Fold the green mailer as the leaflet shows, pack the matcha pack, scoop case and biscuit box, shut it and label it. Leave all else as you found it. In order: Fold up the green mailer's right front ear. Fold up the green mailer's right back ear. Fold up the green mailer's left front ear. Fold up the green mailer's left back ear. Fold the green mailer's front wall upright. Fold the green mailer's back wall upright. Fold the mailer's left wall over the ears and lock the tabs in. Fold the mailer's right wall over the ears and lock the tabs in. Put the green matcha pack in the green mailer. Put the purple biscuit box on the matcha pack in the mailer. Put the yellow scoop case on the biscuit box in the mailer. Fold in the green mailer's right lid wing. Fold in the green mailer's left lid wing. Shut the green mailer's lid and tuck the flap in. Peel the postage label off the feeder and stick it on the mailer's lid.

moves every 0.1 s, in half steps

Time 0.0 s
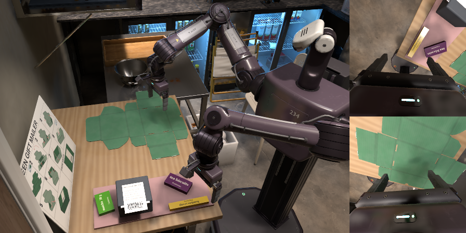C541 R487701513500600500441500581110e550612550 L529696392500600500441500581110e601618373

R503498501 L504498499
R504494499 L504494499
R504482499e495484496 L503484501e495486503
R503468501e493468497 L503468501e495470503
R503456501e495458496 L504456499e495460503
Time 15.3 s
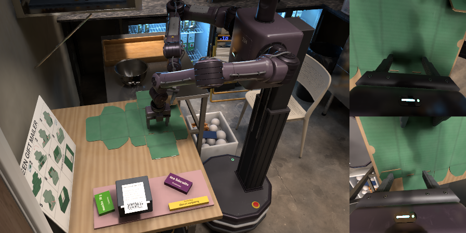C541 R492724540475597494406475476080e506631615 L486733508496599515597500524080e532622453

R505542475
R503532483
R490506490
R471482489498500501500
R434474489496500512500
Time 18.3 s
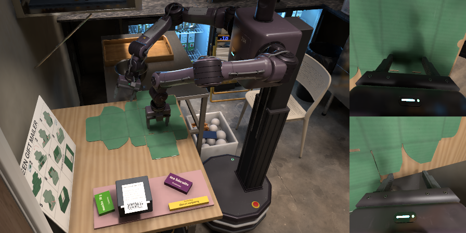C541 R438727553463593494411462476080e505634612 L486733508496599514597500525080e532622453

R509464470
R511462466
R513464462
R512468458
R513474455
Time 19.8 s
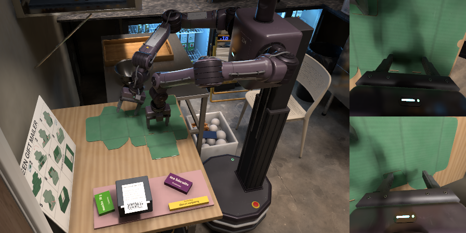C541 R448725522464593491410462477080e502636593 L486733508496599515597500525080e532622453

R556484476498498487500
R565500507498498475500e501496516
R568510522496498469500e502502525
R568512522496498469500e504506527
R570514520496498469500e503510522
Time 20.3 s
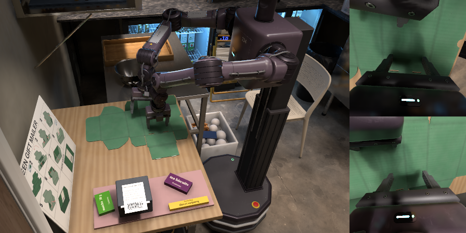C541 R467726524486598487404484476080e502636597 L486733508496599515597500525080e532622453

R568512519497498471500e505508525
R568518519496498476500
R563524518497500481500
R537526511499500488500
R512526504
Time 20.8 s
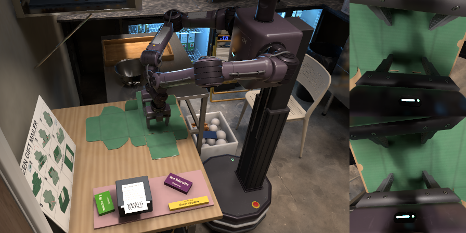C541 R481731528503599485403500476080e504640604 L486733508496599515597500525080e532622453

R499528503
R498524504
R498522504
R498522504500500500500
hold
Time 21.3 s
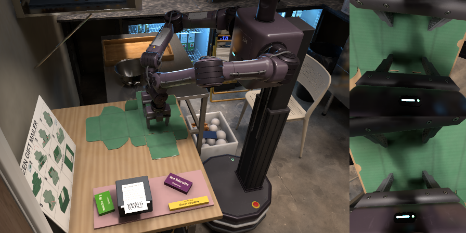C541 R481733528504599485403500476080e504641603 L486733508496599515597500525080e532622453

hold
R501526502 L505500504
R502530499 L509476499
R504530499 L521468474496500508500
L538476445489498512500
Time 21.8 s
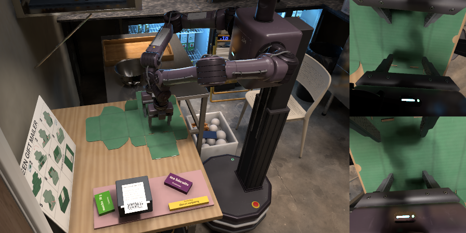C541 R481733528504599485403500476080e504641603 L490729504493599512597504525080e534619450

L548486431487498513500
L548490431486500515500
L547490434486498515500e537498441
L546490432485498513500e543516432
L546490432486498512500e543510442
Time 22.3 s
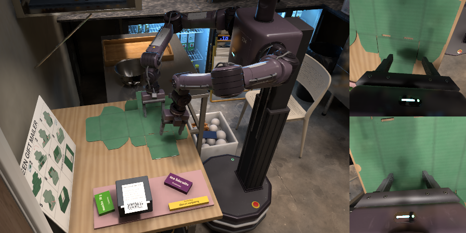C541 R481733528504599485403500476080e504641603 L503725485479598499595520525080e545616433

L542494438486498512500e541508450
L526516463491500508500e521526471
L507536493e500534493
L496534508
L496520512
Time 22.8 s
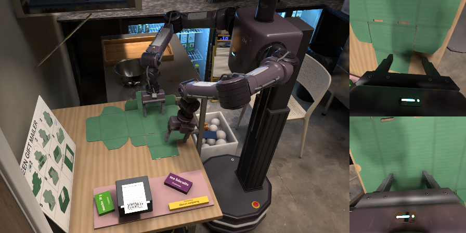C541 R481733528504599486403500476080e504641603 L507730480474596494594526524080e549622427

L495510518
L494504523
R503530498 L492504524
L494500519
L494492516
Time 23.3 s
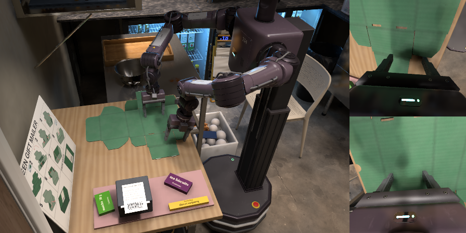C541 R481733528503599486403500476080e504641603 L507731482476597492594526522080e546623430

L494482516
L494470519
L491464523
L490462528
L490462531e497478509
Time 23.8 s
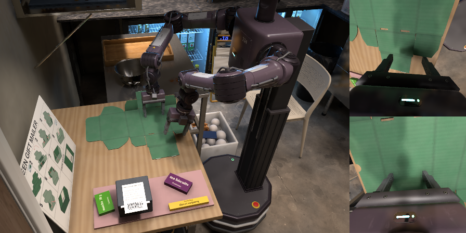C541 R481733528503599486403500476080e504641603 L506722485475597492594526522080e546619431

L490466538e491476518
L486470543e486486522
L484484552e476498533
L483500557e469504543
L482520563e462516555
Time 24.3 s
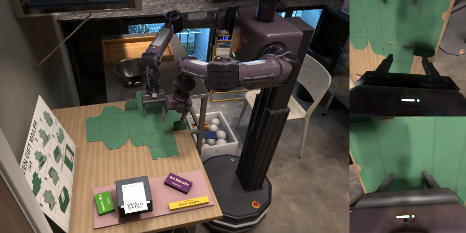C541 R481733528504599486403500475080e504641603 L503715498475597494594525523079e541615439

L483540560e462528557
L485556546e467534554
L490560531
L492544524
L493534514
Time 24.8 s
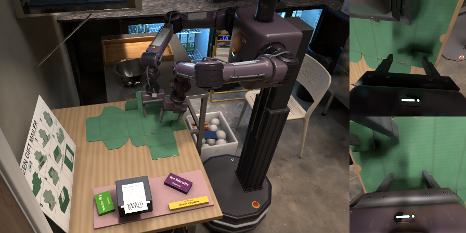C541 R481733528504599485403500475080e504641603 L500728509475597494594526524080e533623452

L483508504
L468482492
L435474476497498514500
L416476458494500523500
L421484437495500518500e512486475
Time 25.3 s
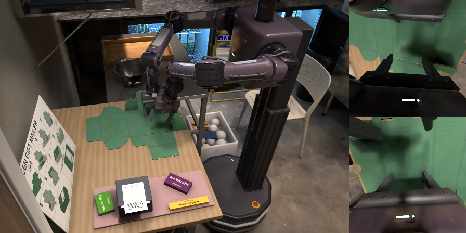C541 R481733528504599485403500475080e504641603 L486724504465593491591536522080e533622451

L436490420e519488460
L444494410e523490455
L449498407501500502500e525496454
L452500407e522498461
L448500409e517498472
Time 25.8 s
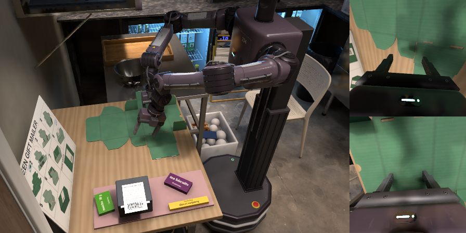C541 R481733528504599486403500475080e504641603 L471722479464593491590537523080e539619440

L440500415e511516478
L437506429e505530487
L460526459
L487538492
L498532508
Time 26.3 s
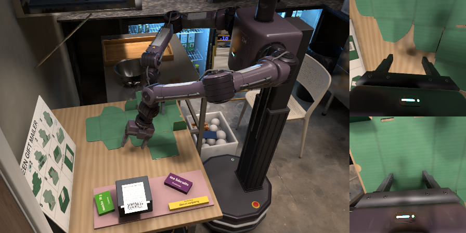C541 R481733528504599486403500475080e504641603 L460728467464593491590537523080e540625438

L498520511
L495510518
L494504523
L494504523
L495500521
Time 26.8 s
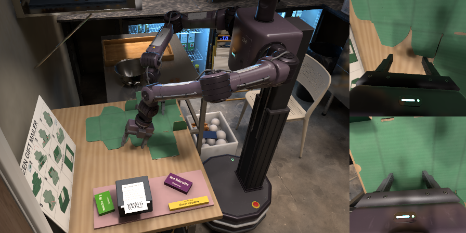C541 R481733528504599486403500476080e504641603 L460729470464593489590537522080e538627441

L494492519
L494482519
L495470521
L494464523
L493462529
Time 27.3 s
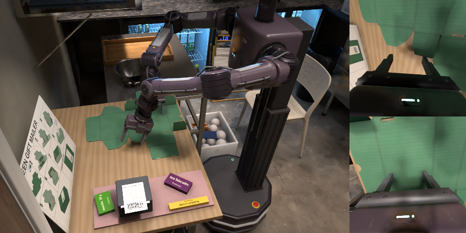C541 R481733528503599486403500476080e504641603 L459723472464593489590537521080e538624442

L491462533
L490466538e494480516
L489472541
L488484549
L485500556
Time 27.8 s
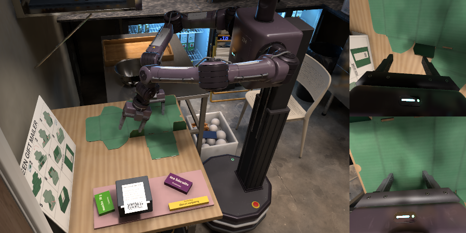C541 R481733528504599486403500476080e504641603 L457714483464593490590537522080e535620447

L484520562
L484538562
L487556548
L489560534
L492544524
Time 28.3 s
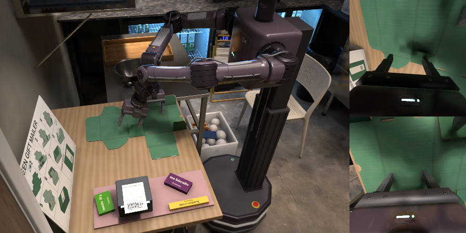C541 R481733528504599485403500476080e504641603 L453724497464593491590537523080e530627460

L497532521
L505502535
Re501514494 L510476551e495486528
L510480539
L503492512
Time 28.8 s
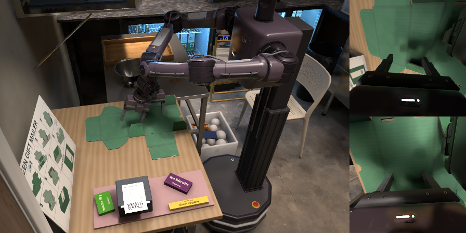C541 R481733528504599485403500476080e504641603 L455723506464593491590538523080e529628466

hold
hold
hold
hold
hold
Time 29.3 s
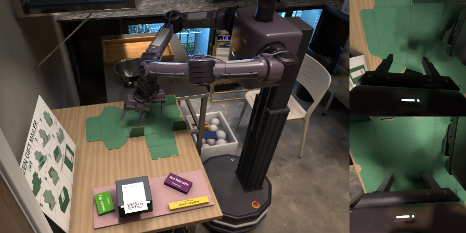C541 R481733528504599485403500476080e504641603 L454723506464593491590538523080e529628466

L499502496
hold
hold
hold
R504498499498500501510 L499502498
R508468502 L501502502502500499500
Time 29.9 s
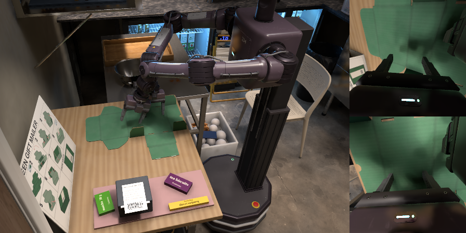C541 R481733528504599486403500476080e504641603 L454724505464593491590537523080e529628466

R526444516498500508500 L528502513508502487500
R548436535501500516500 L562502523516502477500
R559442544502500518500 L576504530520502472500
R558452546501500516500e518474551 L575508529520502472500
R556478547502500511500 L569512530519502470500
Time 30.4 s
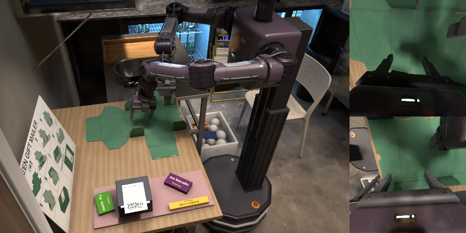C541 R493718537491599486404488476090e507634618 L468725511482598504596516525080e530629460

R551502550502500506500 L565514536519502470500e501516502
R533524555 L556518551512502482500e496514515
R515534555 L549524561505502494500
R506526534 L531526542
R498512511 L511526512
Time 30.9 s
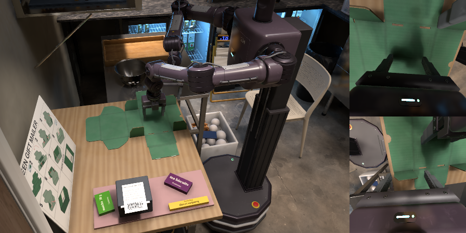C541 R500723551489598486404486476090e514635630 L481731524497599513597500524080e529634463

R498506497 L504528495
L502524492
L503520493
R500502500
L503522493
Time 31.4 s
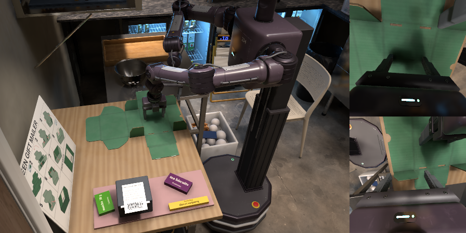C541 R499724550489598486404486476090e514636630 L481733524496599514597500524080e529635463

hold
hold
R494500495 L507526493
R488498493 L511530495
R487492495502502499500
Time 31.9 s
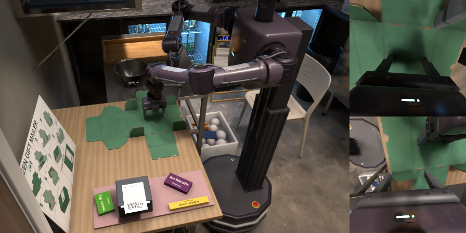C541 R498723550489599487404486476090e514636629 L481733524496599514597500524080e529635463

R487484495
R483478492
R478478493498500501500
R471480493
R464480490
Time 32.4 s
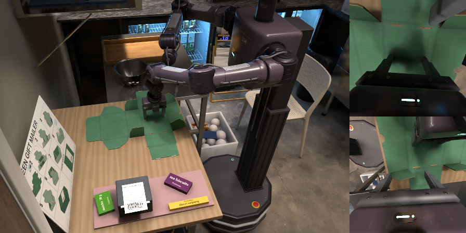C541 R494718549491599487404488476091e513634628 L481733524496599514597500524080e529636463

R458482488
R454488485
R449492486
R449498486
R452506487
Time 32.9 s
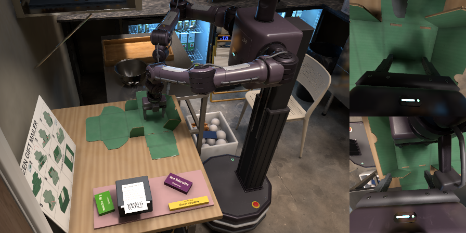C541 R484713546492599487404489476090e510632624 L481733524496599514597500524080e529636464

R453510488e492498484
R453516488
R459518489
R477516494
R492512498
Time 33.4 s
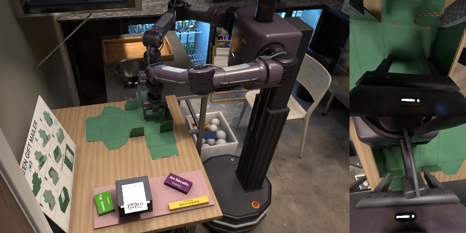C541 R474715544491599487404488476090e508631619 L481733524496599514597500524080e529636463

hold
hold
L510490493
L507448493
L493408500e499444491
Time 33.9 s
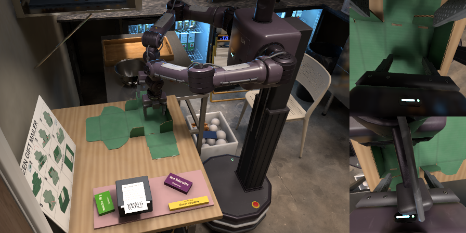C541 R473715544491599487404488477090e508631619 L481726523497599514597500524080e530633461

L491394501
L499404503
L512426504
R503510501 L539462507501500497500
L558498511501500494500
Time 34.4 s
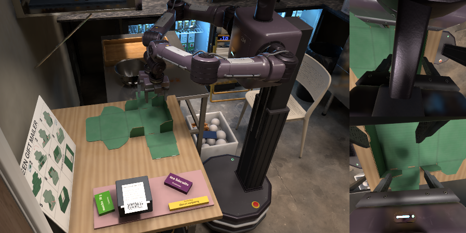C541 R474715544490599487404488477090e508631619 L486707525498599514597499524080e531621459

L544532509
L517558503
L503576501
L497580499
L496572498e494536516
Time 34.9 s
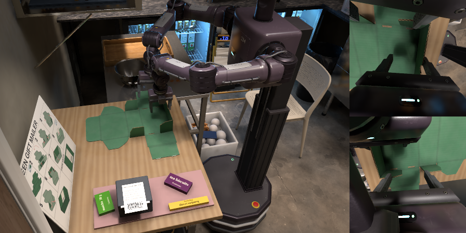C541 R474715544491599487404488477090e508631619 L489725526499599514597498524080e530630459

L496560498e497528517
L497542495
L497530495
L499526496
L501526494
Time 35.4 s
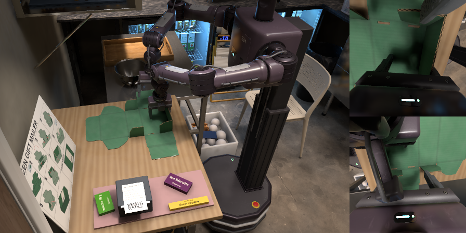C541 R474715544490599487404487476089e508631619 L488733526497599514597499524080e530635461

L501526494
L501526494
hold
hold
R502492499500500500493 L503528493
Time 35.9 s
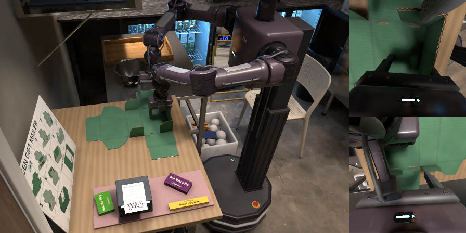C541 R474714544490599487404487476089e508631619 L488733526496599514597501524080e530636461

R496476498 L503532491
R467482491498500504500
R439502486499500506500
R430514482
R429514481
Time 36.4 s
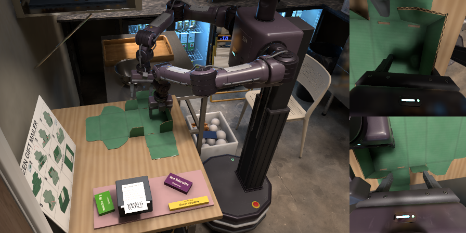C541 R462713541488598486404485476082e506630614 L488733526495599514597502524080e530636460

R429512481
R433516483
R459546489
R487572495
R498564501
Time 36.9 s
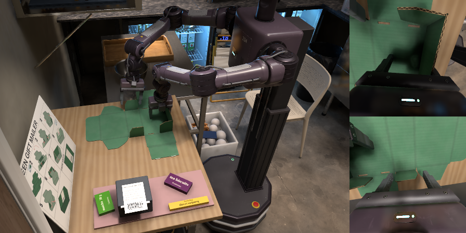C541 R451725538488598486404485476082e503635603 L488733526494599514597502524080e530636460

R501538502
R508516502
R516504502
R516494502
R512486504501500497500e500486507
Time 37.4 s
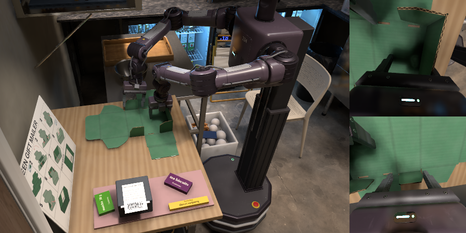C541 R454727539487598486404484476083e504637605 L488733526494599514597502524080e530636460

R515482504501500494500
R521480503503500493500
R529480504503500491500
R533480506503500486500
R541482511505500482500e496482498
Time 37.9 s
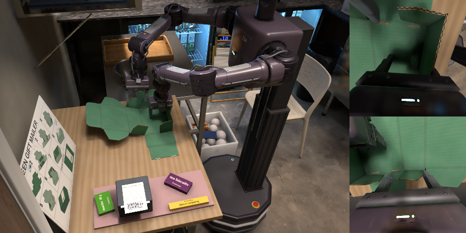C541 R459720540493599487403491477084e504633607 L488733526494599514597502524080e530635460

R547486512507500478500e496474491
R549492512507500478500e497474492
R549498512505498479500e500474493
R549506515e503478501
R548514513504500488500e503486508
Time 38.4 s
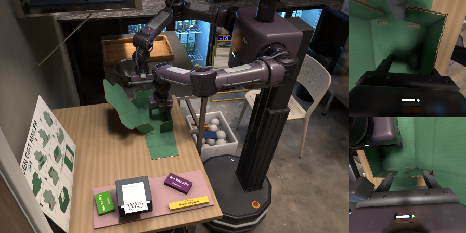C541 R469714542503599490403500476083e504625608 L488733526494599514597502524080e530636460

R545518513e503494512
R539522512503500493500
R526522509
hold
hold
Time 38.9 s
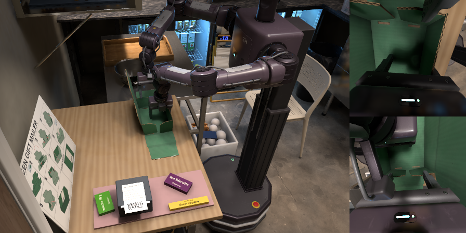C541 R476715544503599490403501476082e506624612 L488733526494599514597502524080e530636460

hold
R505520504501500497488
R508524504500500500500
R508526504502500499500
R502530503 L503526493
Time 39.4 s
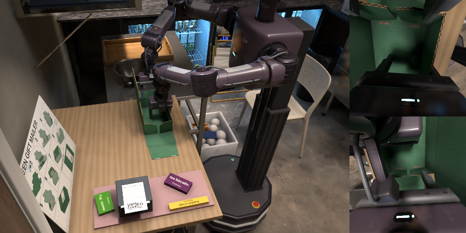C541 R477716545502599489403499476070e506624614 L488733526494599514597502524080e530636460

L504500495
L504468499e498478501
L502432503e498456497
L504410502
L508414490
